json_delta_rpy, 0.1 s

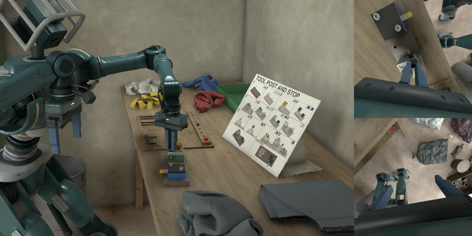R 289 -331 1059, 0 0 -100, 0 -100 0, 110. L 455 117 886, 1 0 -100, -95 33 -1, 12. Base. Camera 857 -1369 1519, -24 92 -32, 97 25 0

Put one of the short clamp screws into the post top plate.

{"left": {"position": {"x": 0.5, "y": -0.5, "z": 0.0}, "rotation": {"roll": -0.1, "pitch": 0.2, "yaw": -11.5}, "grip": 0.00}}
